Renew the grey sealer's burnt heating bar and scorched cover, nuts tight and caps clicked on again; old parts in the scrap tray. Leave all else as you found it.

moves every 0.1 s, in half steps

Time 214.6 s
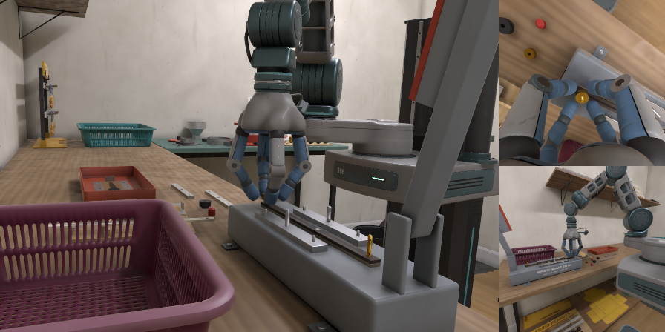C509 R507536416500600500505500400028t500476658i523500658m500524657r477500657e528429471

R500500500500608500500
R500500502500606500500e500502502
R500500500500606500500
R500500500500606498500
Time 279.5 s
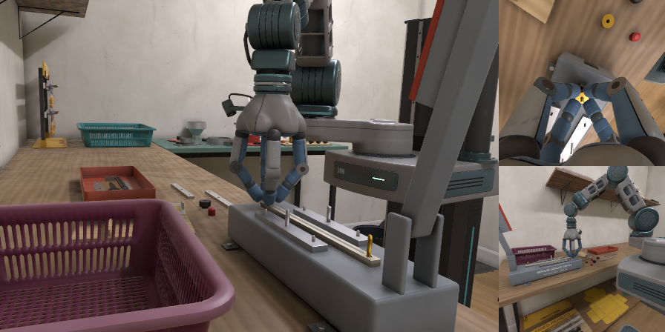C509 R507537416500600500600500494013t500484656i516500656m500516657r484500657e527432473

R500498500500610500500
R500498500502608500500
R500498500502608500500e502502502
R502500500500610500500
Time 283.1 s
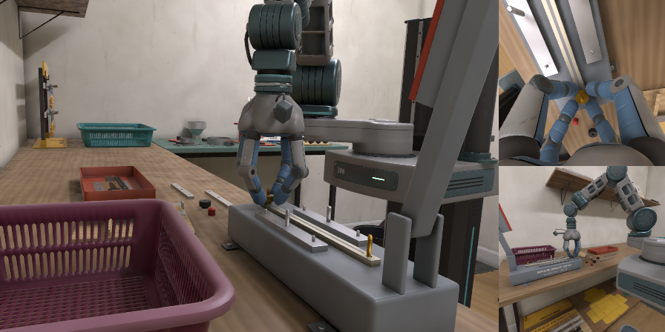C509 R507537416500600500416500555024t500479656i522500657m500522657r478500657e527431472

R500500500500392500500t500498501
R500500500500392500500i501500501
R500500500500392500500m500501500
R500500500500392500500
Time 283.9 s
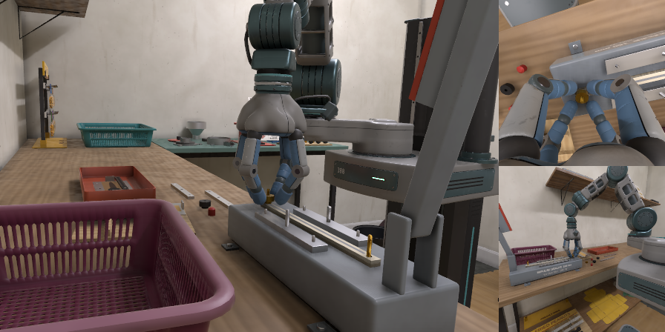C509 R507537416500600499449500414027t500477657i524500658m500523657r477500657e527431473

R500500500502392500500
R500498500500392500500
R500500500500392500500
R500500500500392500500
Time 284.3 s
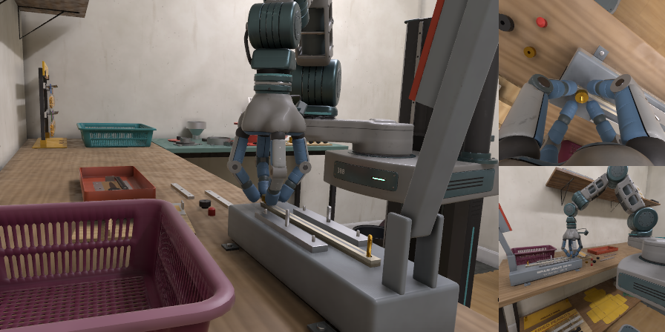C509 R507537416500600500528500404027t500477657i524500658m500523657r477500657e527432473

R500500500500392500500
R500500500500392500500
R500500500500392500500e500506502
R500500500500392500500
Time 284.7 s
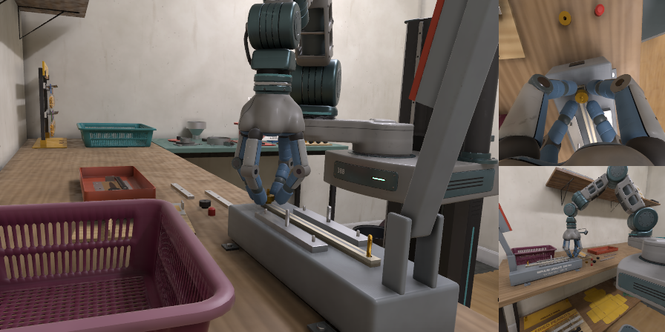C509 R507537416500600500583500445027t500477657i524500658m500523657r477500657e527432473

R500498500500392500500
R500500500500392500500
R500500500500392500500
R500500500500392500500
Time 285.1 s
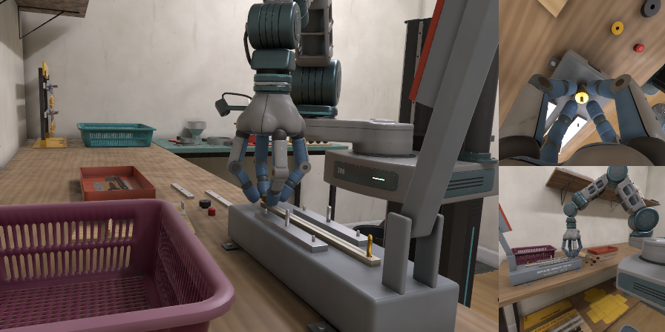C509 R507537416500600500595500532027t500477657i524500658m500523657r477500657e527432473

R500498500498392500500
R500500500498398500500
R500500502500436500500
hold
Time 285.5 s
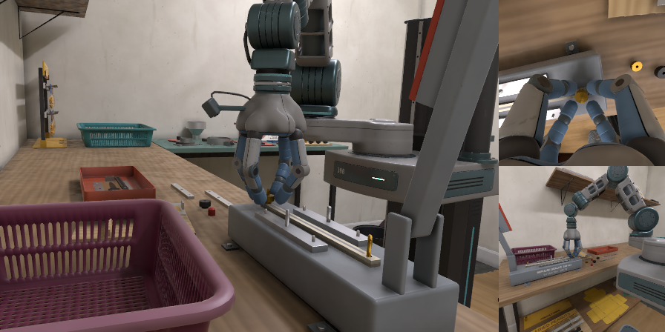C509 R507537416500600500554500584027t500477657i524500658m500523657r477500657e527432473

R500498498500496502500
hold
R500500500
Rt500504500i494500499m500496500r504500500
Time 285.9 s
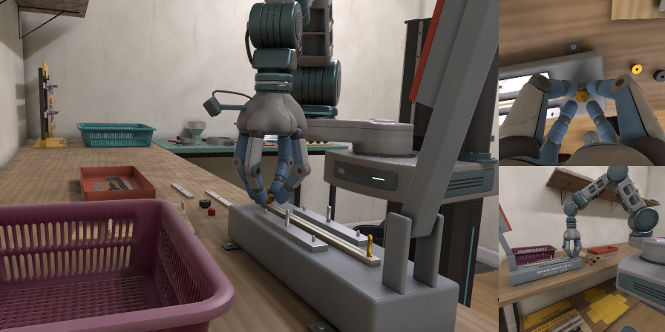C509 R507537416500600500552500586027t500477657i524500658m500523657r477500657e527432473

R500500500500502500500i494500499
R500500500500504500500t500505500i495500500r504500500
R500500500500504500500t500505500i496500500m500496500r504500500
R500500500500508500500t500505500i499500500m500496500r504500500
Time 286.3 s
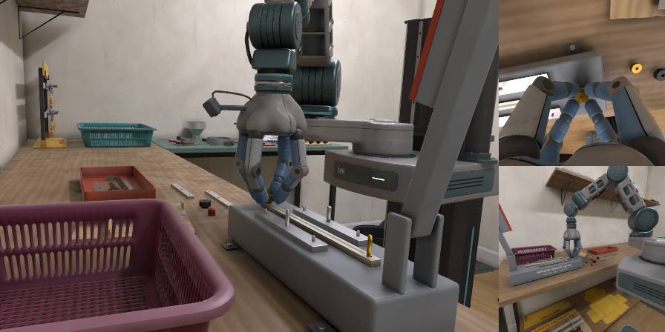C509 R507537416500600500554500584018t500482658i518500657m500519657r481500657e527432473

R500500500500516500500t500499500i501500500m500496500r502500500e501506506
R500500500500528500500t500505498i493500497m500494497r506500497
R500500502500560498500t500514492i478500488m500480488r520500488
R500500500500592498500t500522487i468500480m500470480r531500480
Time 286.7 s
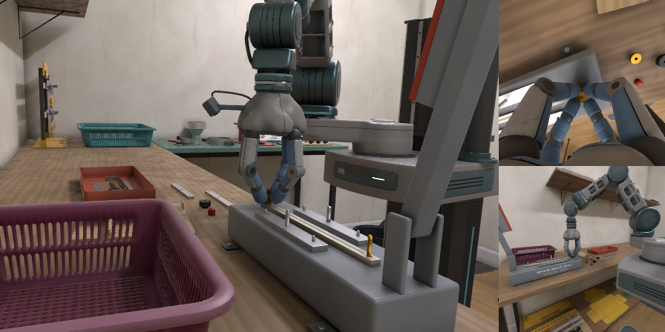C509 R507537416500600500573500568013t500484657i516500657m500516657r483500657e527433473

R500500500500606500500t500524484i465500475m500467476r534500475
R500498500500610502500t500523485r534500476
R502498500500610500500
R500498500500610500500r533500476
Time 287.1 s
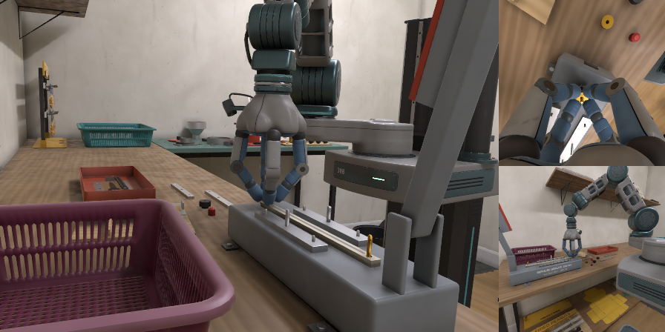C509 R507537416500600500600500494012t500485656i515500656m500516656r484500656e527432473

R500498500500608500500
R500498500500608500500e501502506
R500498500500610500500
R500498500500610500500
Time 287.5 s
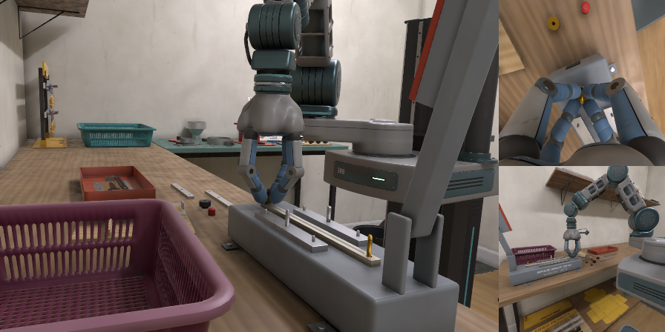C509 R507537416500600500564500423012t500485656i515500656m500516656r484500656e527432473

R500498500500610500500
R500498500500610500500
R500498500500608500500
R500498500500608500500
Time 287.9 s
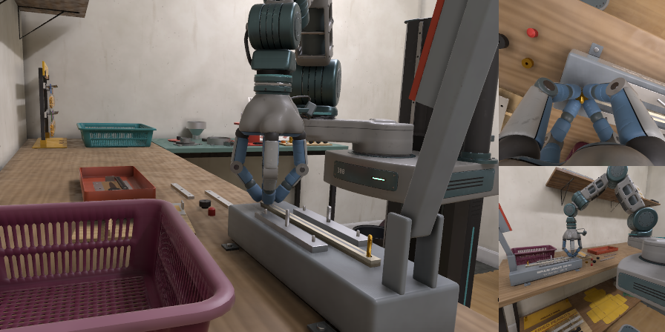C509 R507537416500600500488500401012t500485656i515500656m500516656r484500656e527432473

R500498500500610500500
R500498500500610500500e501502506
R500498500500610500500
R500498500500608500500
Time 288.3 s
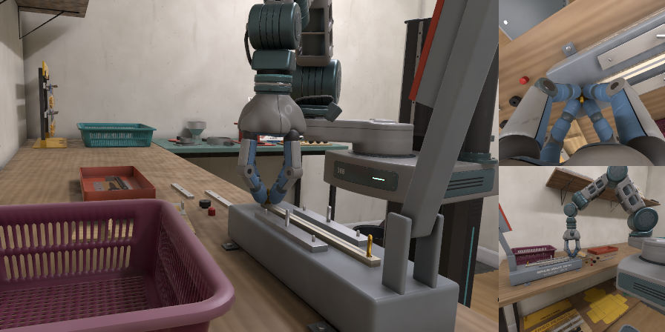C509 R507537416500600500426500433012t500485656i515500656m500516656r484500656e527432473

R500498500500608500500
R500498500500610500500
R500498500500610500500
R500496500500610500500
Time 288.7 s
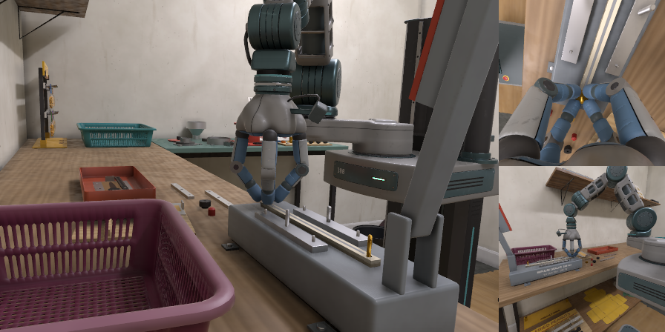C509 R507537416500600500400500508011t500485656i515500656m500516656r484500656e527431472

R500496500500610500500
R500498500500610500500t500517490i473500482m500474483r527500483
R500498500500610500500t500516491i474500483m499475484r525500484e501500506
R500498500500610500500t500519489i471500480m499472481r529500481
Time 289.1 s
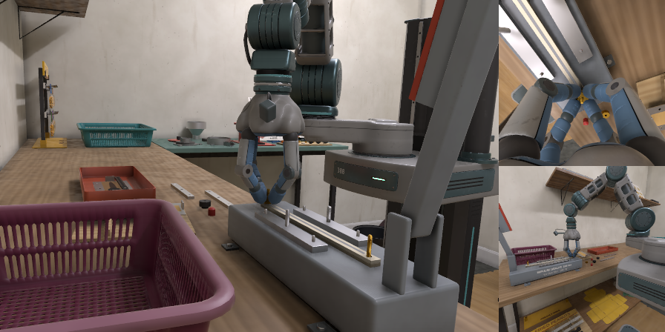C509 R507537416500600500446500584012t500485656i515500656m500516656r484500656e527431472

R500498502500610500500t500521488i467500477m499468478r532500478
R500498500500604500500t500522486i466500475m499467476r534500476
R500500500500500500500
hold
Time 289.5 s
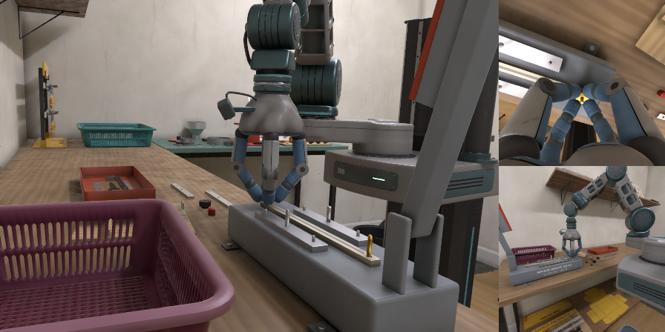C509 R507537416500600500491500600012t500485656i515500656m500516656r484500656e527430472

hold
hold
hold
Rt500520488i468500477m499468477r532500477
R500500500500496500500t500510495i483500491m500484491r517500491
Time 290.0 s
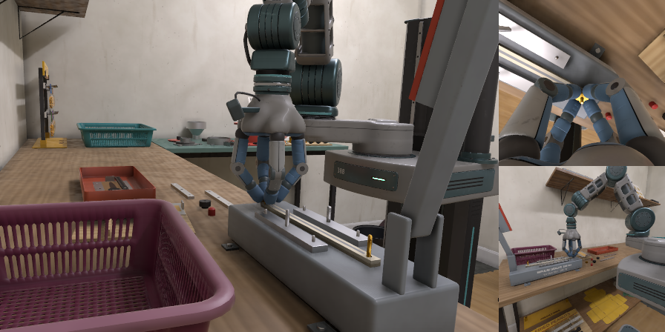C509 R507537416500600500483500599011t500485656i515500656m500516656r484500656e527430472

R500500500500490500500t500499500i501500500m500501500r499500500
R500500500500478500500t500498500i502500500m500502500r498500500
R500500500500464500500t500496500i504500500m500504500r496500500
R500500500500440500500
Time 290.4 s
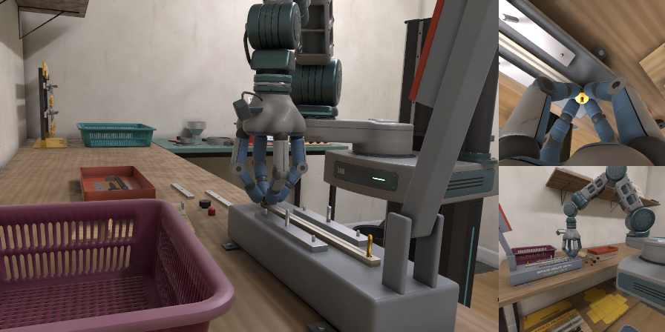C509 R507537416500600500467500595018t500482656i518500657m500519657r481500657e527430472

R500500502500420500500
R500500502500410500500t500498500i502500500r498500500
R502498500500406500500t500498500i503500500m500502500r498500500
R500498500500406500500t500497501m500502501r498500501
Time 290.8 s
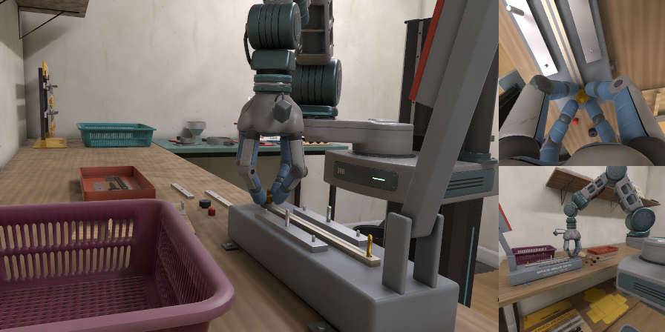C509 R507537416500600500422500563022t500480656i520500657m500521656r479500657e527430472

R500500500500414500500i502500501m500502501r498500501
R500500500500446500500t500498501
hold
Ri501500500m500501500
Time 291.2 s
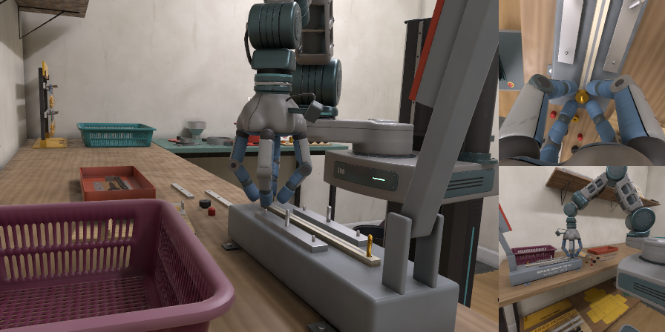C509 R507537416500600500402500517027t500477657i523500658m500523657r477500658e527430472

R500500500500500500500
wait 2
R500500502500502500500t500505500i495500500m500495500r505500500
hold
R500500500500504500500t500505500i495500500r505500500
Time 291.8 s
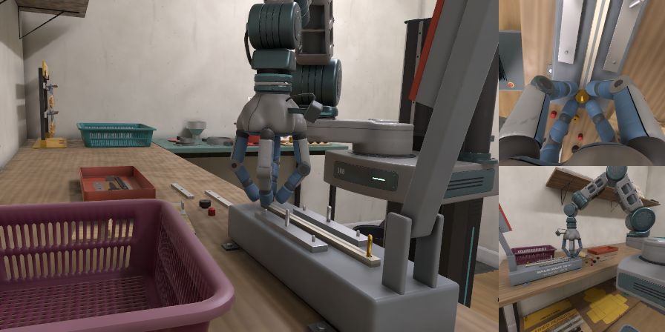C509 R507537416500600500402500518021t500480657i521500658m500520657r480500658e527430472

R500500500500508500500t500505500i495500500m500495500r505500500
R500500500500516500500t500505500i495500500m500495500r505500500e499506504
R500500500500526500500t500505497i492500496m500493496r508500496
R498500500500540500500t500515491i476500486m500477486r524500485
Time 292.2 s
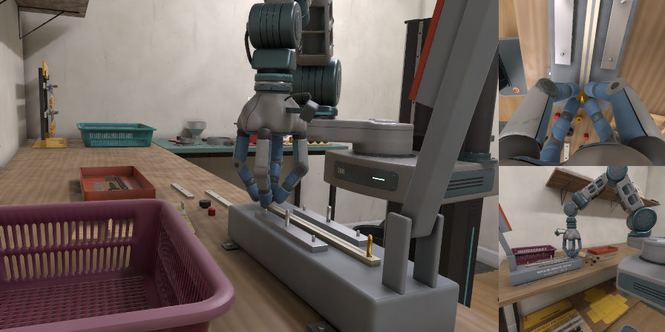C509 R507537416500600500404500530016t500483658i518500658m500518658r483500658e527431472

R498502500500550500500t500524483i463500472m500464473r536500472
R498498500500554500500t500526482i460500469m500461470r539500469
R500498500500556500500
R500496500500556500500i462500470m500463471
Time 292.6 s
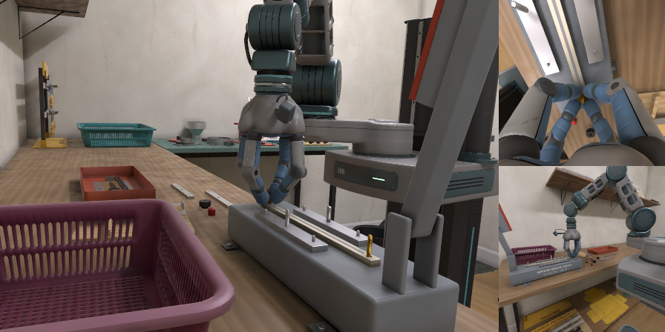C509 R507537416500600500423500564011t500485656i516500657m500516656r485500656e527431472

R498496500498554500500t500524484
R498498500500542500500
R500500500500480500500
hold
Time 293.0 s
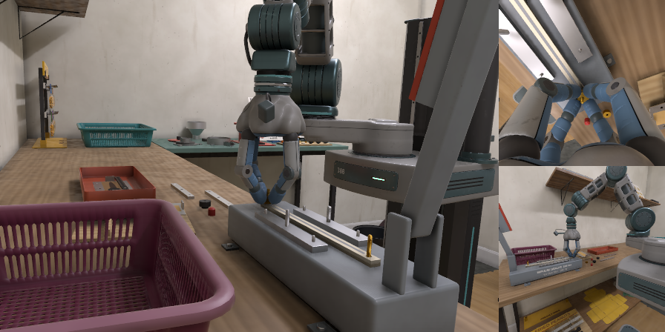C509 R507537416500600500434500575011t500485656i516500657m500516656r485500656e527431472

R500498500500488500500
hold
hold
Rt500513493i479500487m500479488r521500487
Rt500501500i501500500m500501500r501500500
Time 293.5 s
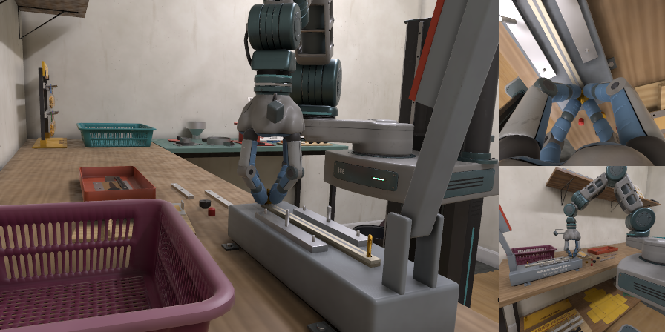C509 R507537416500600500430500571012t500485656i516500657m500516656r485500657e527431472

Rt500498500i502500500m500502500r498500500
Rt500496500i504500500m500504500r496500500
Rt500493500i506500500m500506500r493500500
Rt500492501i506500500m500507500r492500500
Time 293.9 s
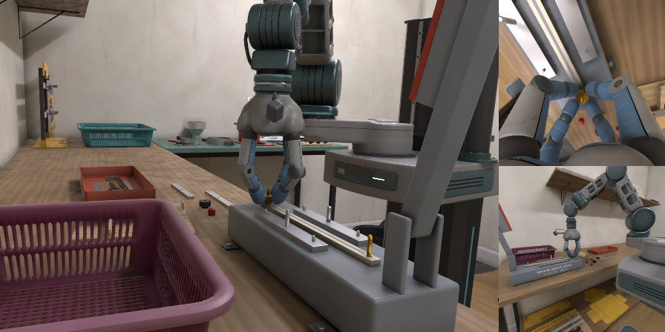C509 R507537416500600500430500572023t500479656i522500657m500522657r479500657e527431472

Rt500495501m500504500r494500500
Rr497500500
R502492500m500501500
R502478500500498500500
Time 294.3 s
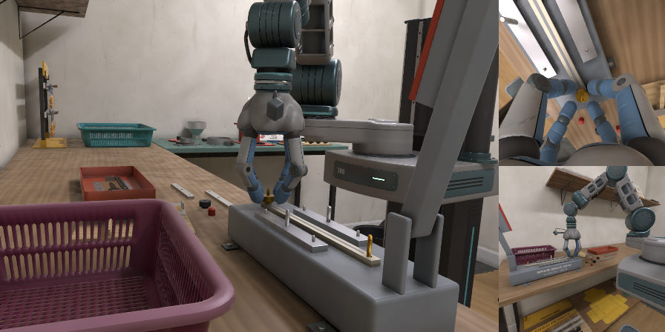C509 R508536416500600500430500571030t500475657i525500657m500525657r475500657e527430472

R497464507500478500500
R490454519500446500500m500500501
R483458537500422500500
R473474556500408500500
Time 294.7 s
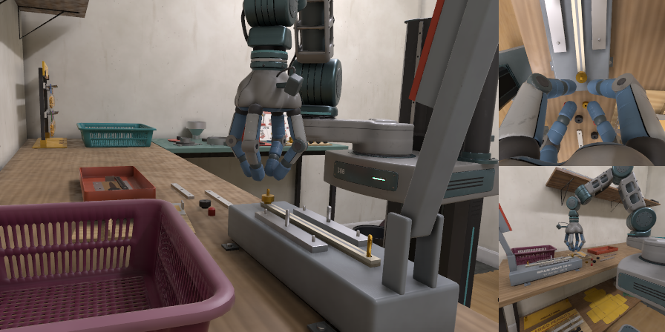C509 R505527422500600500406500535031t500475657i525500657m500525658r475500657e528427479

R468492569500402500500
R466506571500400500500
R469522565500400500500
R473540558502400500500
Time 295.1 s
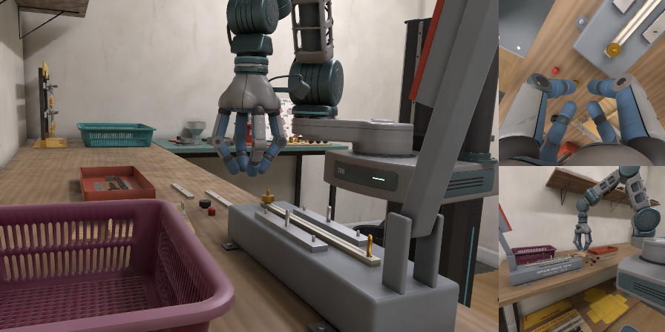C509 R499529435500600499404500471030t500475657i525500657m500525658r475500657e528426489

R479554545502402500500
R486566530500402500500e480520490
R493564517500412500500e481524484
R497552507500432502500
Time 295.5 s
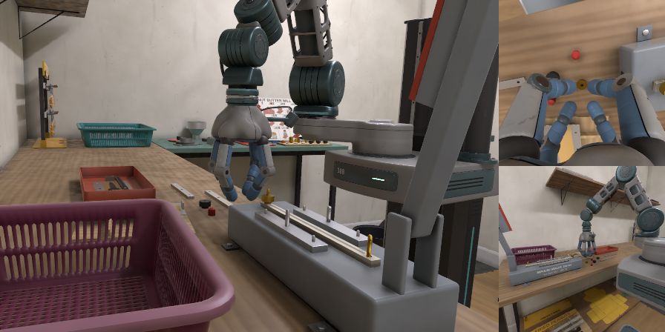C509 R495543442500600500451500413030t500475657i525500657m500525658r475500657e524429488

R500532500500456502500
R500514498
R500502500500496500500
R500500500
hold
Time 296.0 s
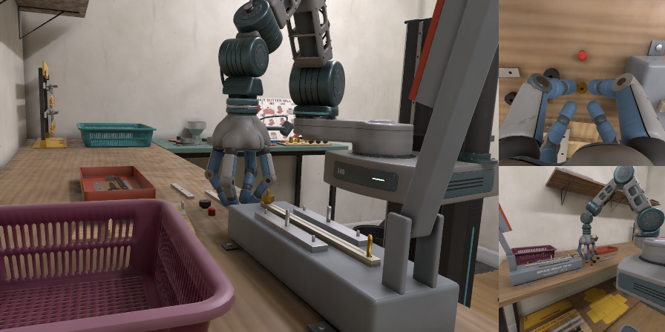C509 R495546442500600500464500407030t500475657i525500657m500525658r475500657e523431486

R500508500
R498520500
R498526500
R498524500
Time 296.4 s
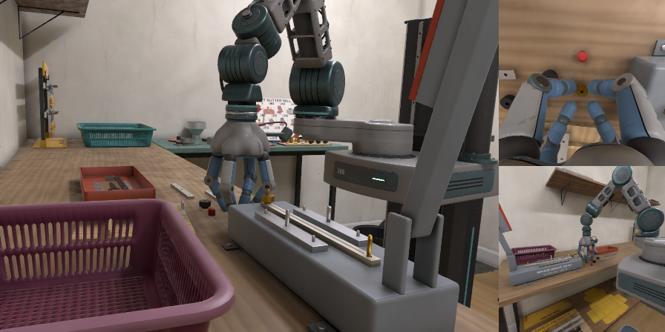C509 R495549442500600500464500407030t500475657i525500657m500525658r475500657e522432484

R500518500
R500516500
R500514500
hold
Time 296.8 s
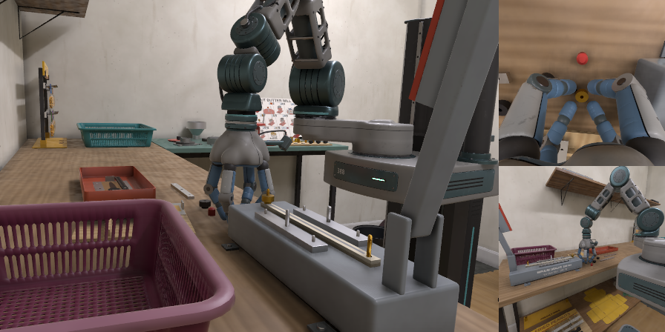C509 R495554442500600500464500407030t500475657i525500657m500525658r475500657e520434482

hold
hold
Rt500504500i496500500m500494499r504500500
Rm500494499
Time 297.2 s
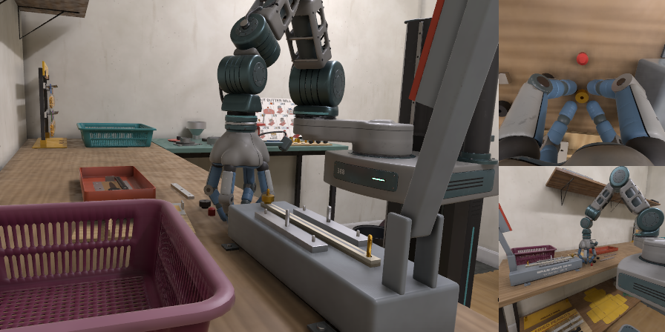C509 R495554442500600500464500407026t500477657i523500657m500522657r477500657e520434482

Rt500504500i496500500m500495500r504500500
Rt500504500i496500500m500496500r504500500
Rt500504500i496500500m500496500r504500500
Rt500504500i496500500m500496500r504500500
Rt500504500i496500500m500496500r504500500
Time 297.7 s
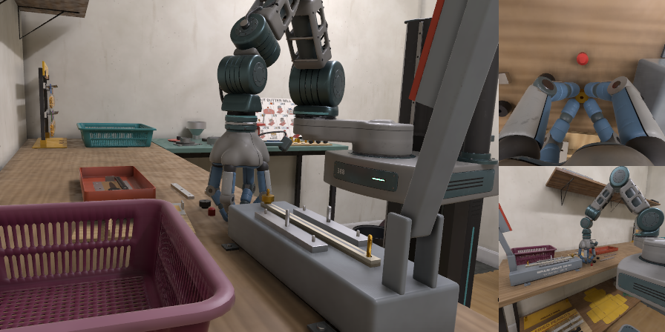C509 R495554442500600500464500407015t500483658i518500657m500517658r482500657e520434482

Rt500499500i498500500m500501500r504500500
Rt500502499i497500499m500496498r503500499
Rt500507496i490500495m500488494r510500495
Rt500512494i483500491m500482491r516500491
Rt500512494i482500490m500482490r517500490
hold
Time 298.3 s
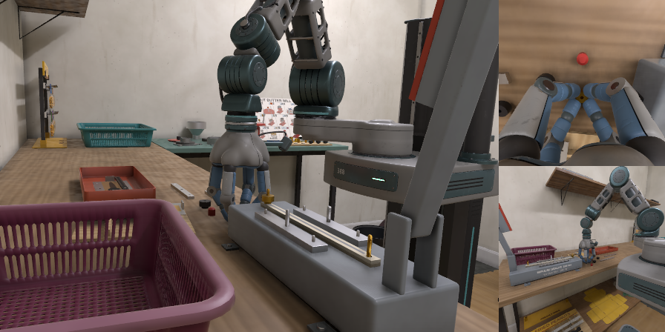C509 R495554442500600500464500407013t500484657i516500657m500516657r484500657e520434482

hold
hold
hold
R500492500
R500480500500498500500
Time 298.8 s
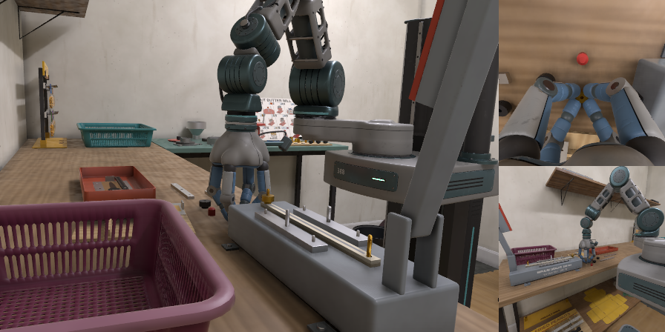C509 R495553442500600500464500407013t500484657i516500657m500516657r484500657e520434482

R500462500500488500500
R500442500498476500500
R503420496498464500500
R504402489498454500500
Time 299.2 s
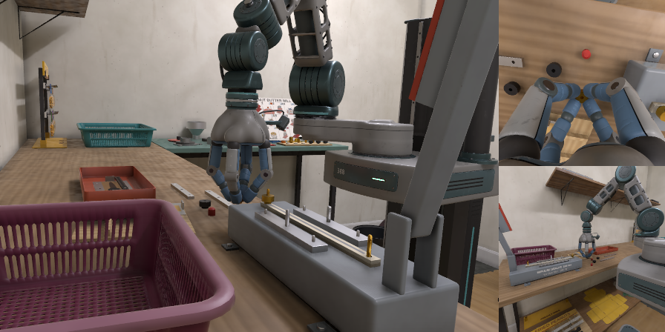C509 R495541442500600499480499402013t500484657i516500657m500516657r484500657e525429489

R515408466500450500500
R529432434500448500500
R540462410498448500500
R544486398498448500500
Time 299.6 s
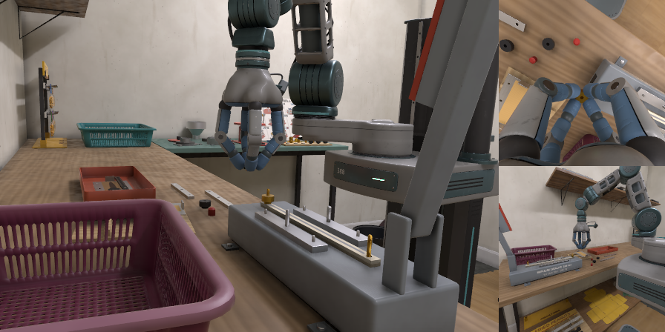C509 R501526430500600498518498402013t500484657i516500657m500516657r484500657e528426488

R546498397498448500500
R546502397498448500500
R546502397496448501500
R546502397496448501500e504530427
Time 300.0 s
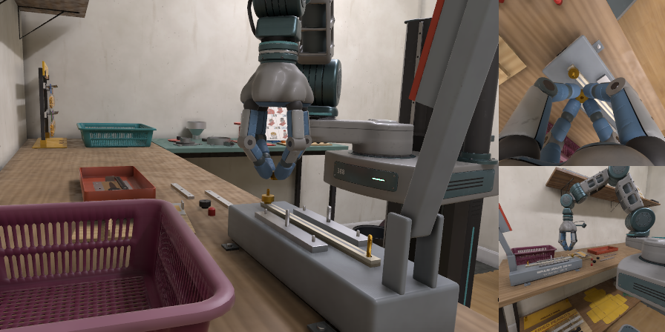C509 R509526410502600497550497413013t500484657i516500657m500516657r484500657e528430472

R546502397496448501500e506530426
R548502399496448501500
R546502397496450501500
R544502400496452501500
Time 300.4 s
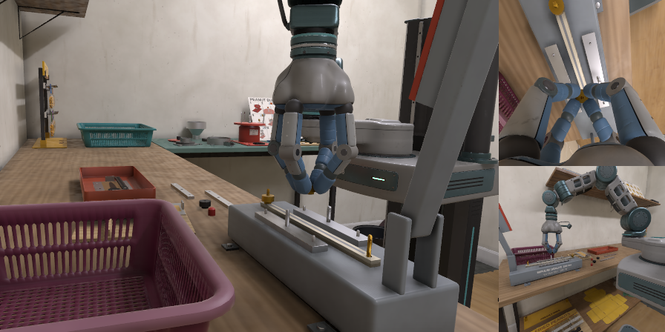C509 R521526385503600496582495443013t500484657i516500657m500516657r484500657e530436455

R539504412496458501500
R532506429498472502500
R525506442498486502500
R522508449498494502500
